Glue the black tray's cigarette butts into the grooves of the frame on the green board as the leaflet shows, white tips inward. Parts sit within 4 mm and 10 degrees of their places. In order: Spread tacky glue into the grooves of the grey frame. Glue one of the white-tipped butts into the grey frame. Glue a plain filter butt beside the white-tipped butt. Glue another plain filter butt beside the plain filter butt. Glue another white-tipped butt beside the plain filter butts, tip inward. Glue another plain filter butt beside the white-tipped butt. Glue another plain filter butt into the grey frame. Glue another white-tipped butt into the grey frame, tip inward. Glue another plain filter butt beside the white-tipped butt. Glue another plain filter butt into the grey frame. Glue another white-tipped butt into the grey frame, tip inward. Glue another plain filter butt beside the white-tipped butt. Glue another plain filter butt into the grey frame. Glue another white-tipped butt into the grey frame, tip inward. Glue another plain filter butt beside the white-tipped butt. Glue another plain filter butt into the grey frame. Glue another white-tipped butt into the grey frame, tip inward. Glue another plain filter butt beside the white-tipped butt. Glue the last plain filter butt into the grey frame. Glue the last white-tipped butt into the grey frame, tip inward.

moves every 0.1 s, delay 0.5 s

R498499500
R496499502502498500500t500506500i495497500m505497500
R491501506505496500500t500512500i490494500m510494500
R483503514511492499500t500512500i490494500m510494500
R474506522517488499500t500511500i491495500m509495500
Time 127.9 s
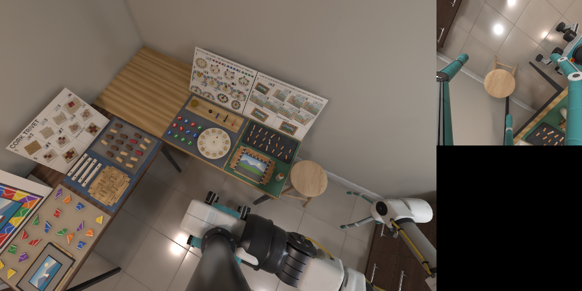C569 R662747262500600500408500539175t500404700i583548700m417548700e632627188

R466509529523484499500t500511500i490495500m510495500
R460511533527481500500t500511500i490495500m510495500
R456512533529481501500t500511500i491495500m509495500
R453513532530482501500t500511500i491494500m509494500
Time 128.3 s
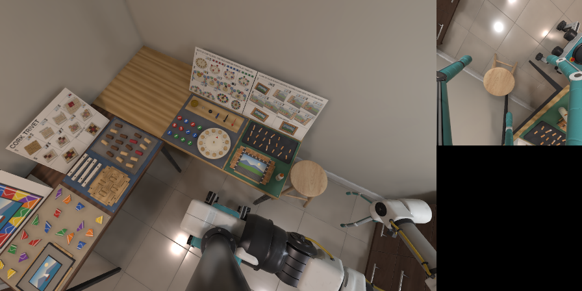C569 R661748263500600503407499536161t500413700i575543700m425543700e632626188

R451514530530484501500t500511500i491494500m509494500
R449514528530485502500t500511500i491494500m510494500
R450513524528488502500t500511500i490495500m510495500
R455511519524490502500t500511500i490495500m510494500
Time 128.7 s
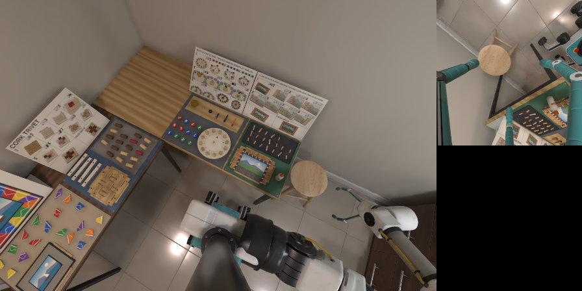C569 R651751274498596528402492518133t500428700i563537700m437537700e630624185

R457510516521492502500t500512500i490494500m510494500
R455512515521492502500t500512500i490494500m510494500
R450514514523492502500t500512500i490494500m510494500
R446517513525492502500t500505500i490494500m511494500
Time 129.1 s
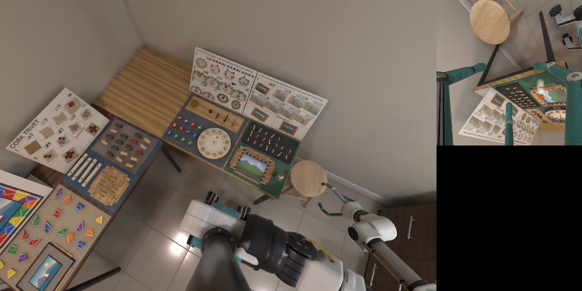C569 R635755286488582556401488496105t500442700i552530700m449529700e630627183

R443518509526492501500t500505500i495497500m505497500
R446517505526493500500t500504500i495497500m504498500
R453515501523494499500t500508498i493496498m507496498
R462512498519496499500t500502500i499499500m501499500
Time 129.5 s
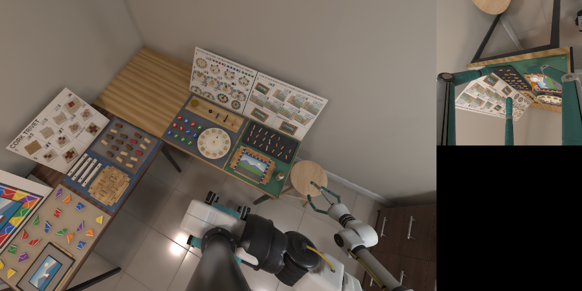C568 R623757292481568571402488485079t500456700i541523700m460523700e629641177

R472508497514497499500t500499500i501500500
R481504497510498500500i502501501m497502501
hold
R494500499
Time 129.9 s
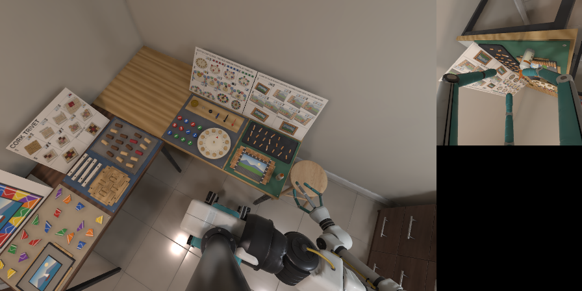C569 R605761296472544585404493473060t500464700i532518700m469518700e634652184

hold
hold
hold
hold
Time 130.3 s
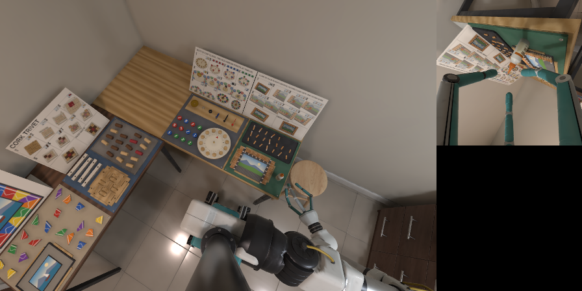C569 R595764295469527591405499468056t500466699i530517700m470517700e638660195

hold
R499499501
R498498501
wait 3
R498503502
R497509504
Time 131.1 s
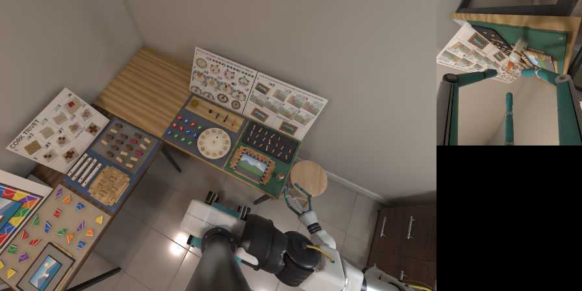C569 R594764295469526591405500468056t500466699i530517700m470517700e639662196

R495518508
R494525512e503525521
R492531516500500499500
R491534519
R490531523
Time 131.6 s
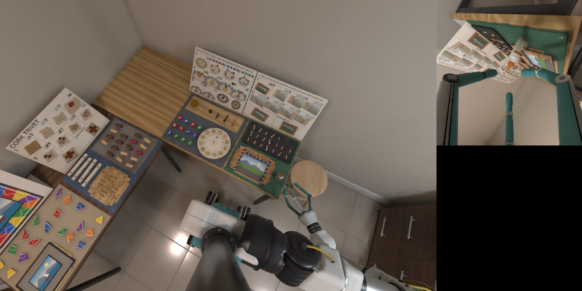C569 R594764295469526591405500468056t500466699i530517700m470517700e639662196

R489525526
R489516526500500500500
R490510523
R492505517
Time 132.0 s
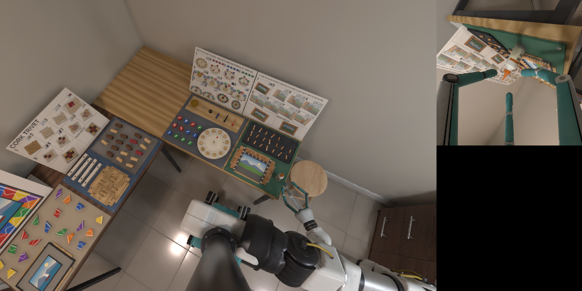C569 R592771299468526591406500467056t500466699i530517700m470517700e640669203

R494502512
R496500507
Ri503501500
hold
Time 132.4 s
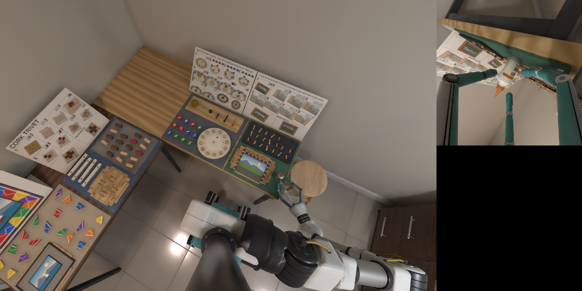C569 R589780307468526591406500467056t500466699i530517700m470517700e640679212

Ri504501500
hold
Ri505501500
R499500500t500505500i497497500m505497500
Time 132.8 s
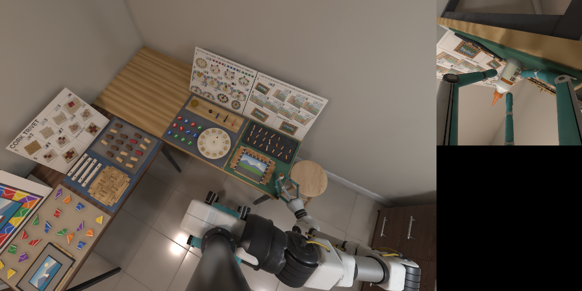C569 R588782312468526591406500467055t500466699i527517700m470517700e640681215

R499501500
Rt500505500m505497500
R499501500t500505500i496498500m505497500
R499501500t500505500i496498500m505497500
R499501500t500501500i496498500m505497500
R499501500t500501500i499499500m502499499
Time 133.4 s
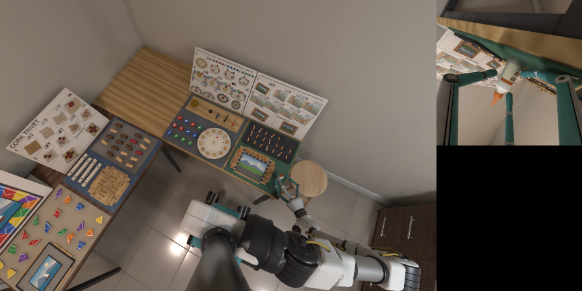C569 R587782312468526591406500467053t500467699i527517699m471517700e640681215

R499501500t500506498i495495498m507496497
R500501500t500508498i495495498m507495497
R500501500t500508498
R499501500i497494499m505494499
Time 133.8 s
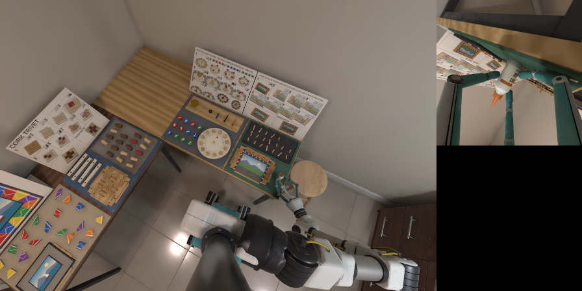C569 R587783312468526591406500467041t500473700i523514699m477513700e639682216

hold
hold
hold
R499493500
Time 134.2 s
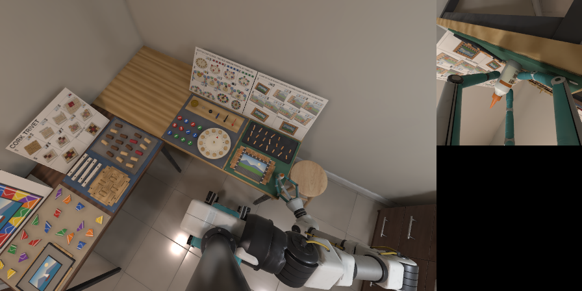C569 R588783312468526591406500467037t500473699i520513699m480513699e639682216

R498483500500500501500i499493499m504494498
R494466501499501505500
R488453503496503512500
R476450507491505527500m501494499
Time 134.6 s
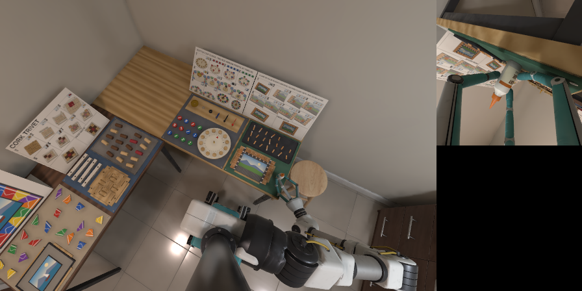C569 R588783312468526591406500467036t500473699i519513699m480512699e639682216

R464457510486507542500
R456471513482508553500e502497505
R452482514480509558500e501508515
R451490514478509560500e500515522
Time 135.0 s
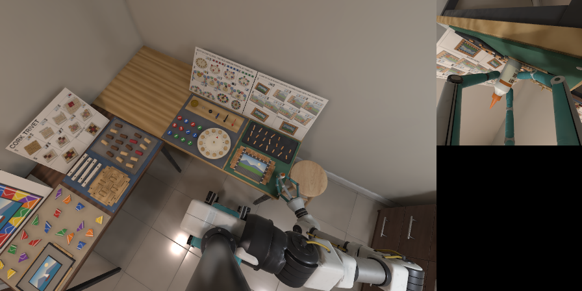C569 R587777312468526591405497468036t500473699i520512699m482512699e640679214

R450495514477509560500e499519525
R450497514476508559500e497522527
R449497514475508559500e496523527
R450497514474507558500e495522527
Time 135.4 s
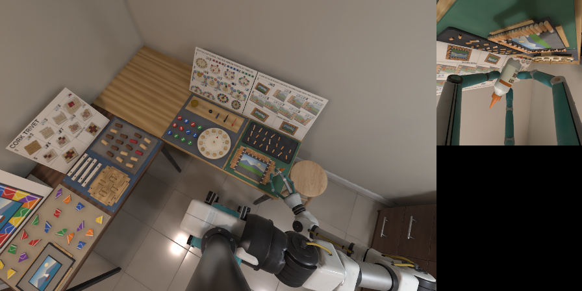C569 R576765316464525590416450480036t500473699i520512699m481511699e641673210

R450497514473507558500
R451498514472506558500
R451499513471505558500
R453502513471504556500
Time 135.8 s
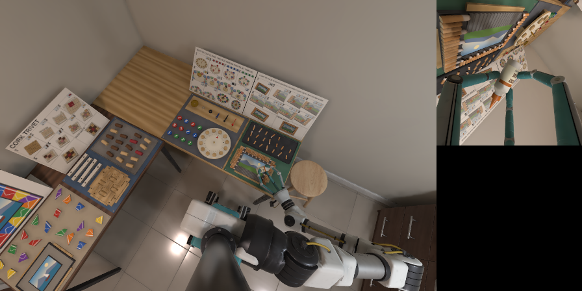C569 R559763320457521588467406507036t500472699i520512699m481511699e641679218

R455505512472504553500e485528525
R459510511475504546500e484528524
R465514509479503538500e483527520
R475515507485502527500e485523513
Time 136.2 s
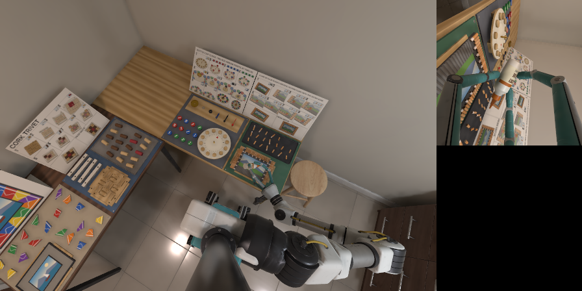C569 R543762325451517585532413536036t500472699i520512699m481511699e638688228

R483514504490501518500e489516508
R491509502
hold
hold
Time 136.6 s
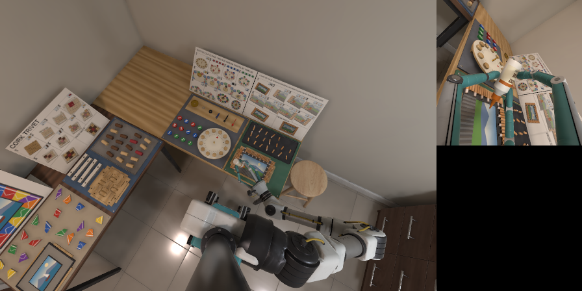C569 R529765328446513583574459554036t500472699i520512699m481511699e634697236

hold
R498499499500500500500
hold
R498500500
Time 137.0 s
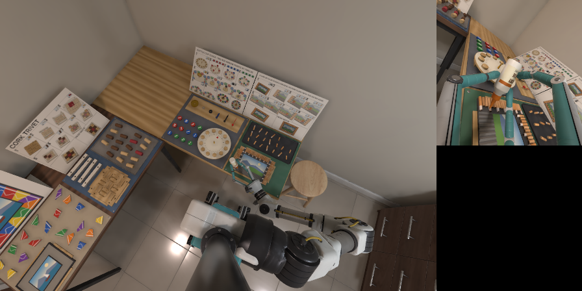C569 R523769330444511582580482557036t500472699i520512699m481511699e629704240

R498502500
R498506501
R497511501500500501500
R497513501
R498512500m501495500
R498509500
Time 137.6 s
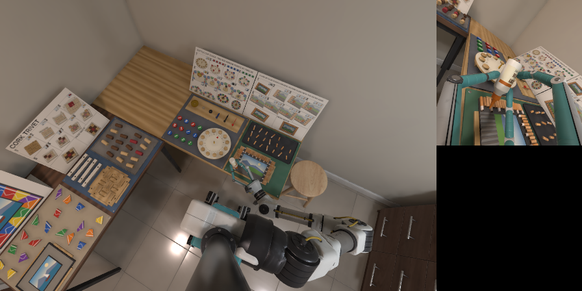C569 R523769330444511582580482557036t500472699i520512699m481511699e629705240

R498508500
R500506503t500507498i498495499m500496499
R504504509t500506499i499496500m500497499
R507501514
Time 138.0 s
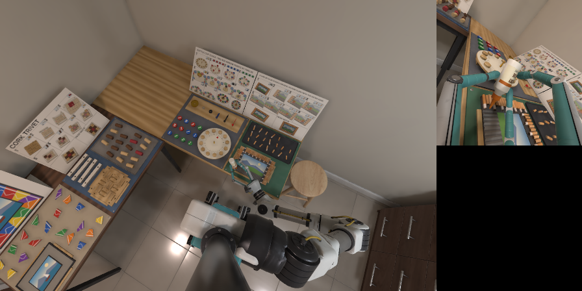C569 R523772330444510582581483557036t500472699i520512699m481511699e628707241

R508499517e502496509
R507497513
R505495504
R503495497
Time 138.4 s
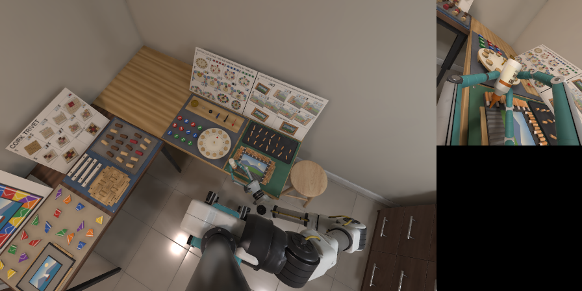C569 R523776331444510582581483557037t500472699i520512699m480511699e626708241

R501499492
R499503490
R496503489
R494501488
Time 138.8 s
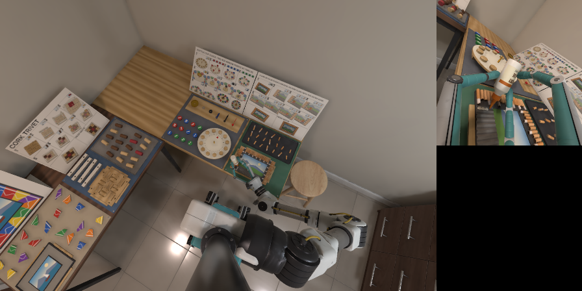C569 R526776335444510582581483557037t500472699i520512699m480512699e627707244

R493499487
R495497488
R498495491
R501495495
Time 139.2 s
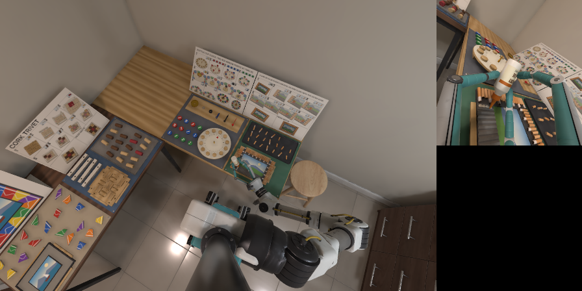C569 R526776333444510582581483557037t500472699i520512699m480512699e627706243

R503500496
R504502499
R505503504
R505501508
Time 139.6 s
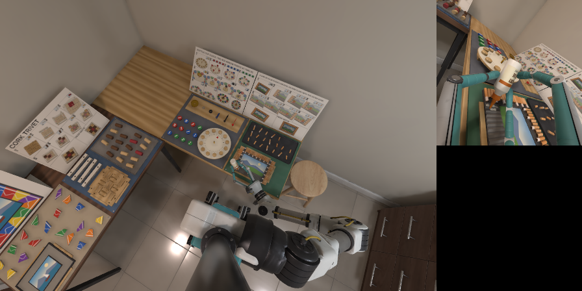C569 R525776330444510582581483557037t500472699i520512699m480512699e627707241

R505499511
R506497510
R506494508
R506494505
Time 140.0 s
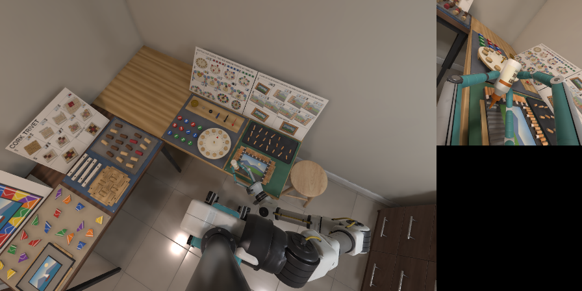C569 R526776329444510582581483557037t500472699i520512699m480512699e628706239

hold
hold
R499498500
hold
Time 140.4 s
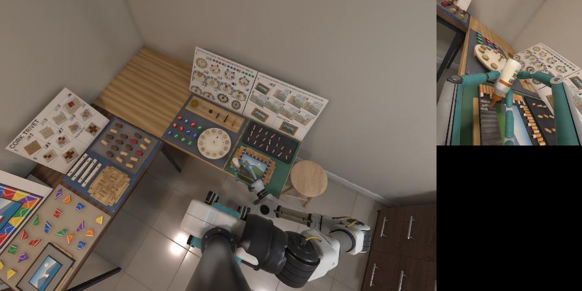C569 R528776332444510582581483557037t500472699i520512699m480512699e628706240

hold
R502501501e501497503
R504504501
R501504496
R495502489
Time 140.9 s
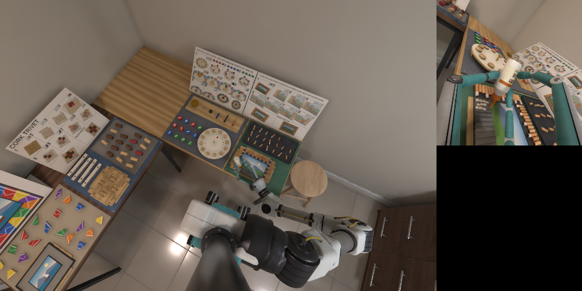C569 R530774333444510582581483557037t500472699i520512699m480512699e629705240

R491500483
R490499482
R494496486
R498494491
R502497494
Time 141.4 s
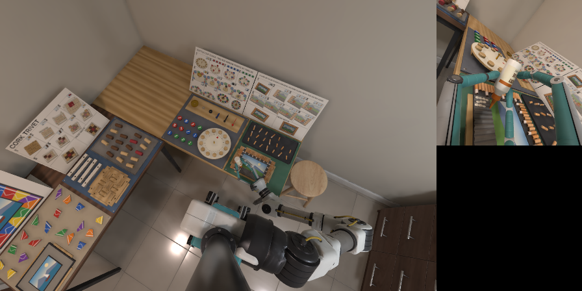C569 R531776333444510582581483557037t500472699i520512699m480512699e629704241

R504501497
R505503501
R505502506
R505500510
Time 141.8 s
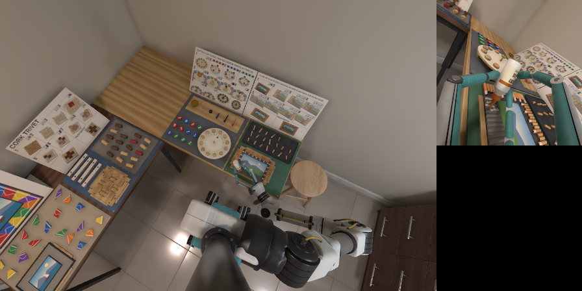C569 R529776328444510582581483557037t500472699i520512699m480512699e629705238

R505498511
R505496507
R504494502
R504497498
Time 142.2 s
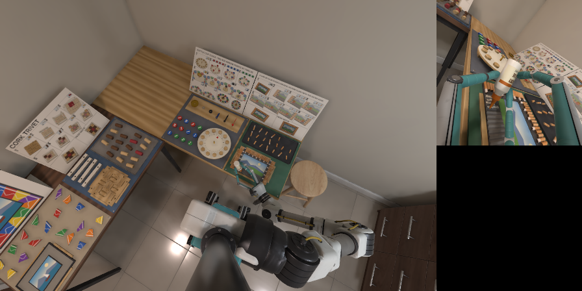C569 R530776327444510582581483557037t500472699i520512699m480512699e629705237

R503501496
R500503494e501499500
R497502491
R494500489
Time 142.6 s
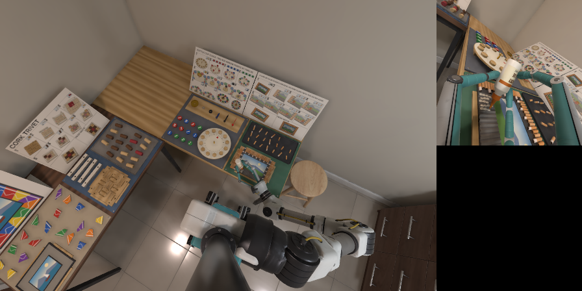C569 R532776330444510582581483557037t500472699i520512699m480512699e630704238

R493498488
R496496490
R500494493
R503497496
